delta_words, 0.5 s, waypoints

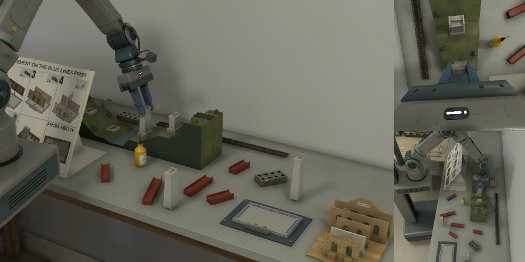R -140 670 1708, 32 93 -18, -49 -1 -87, 33. Camera 788, 1 40 92, 100 -2 0

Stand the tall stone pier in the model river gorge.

R up 3 tipaway 0 open 17
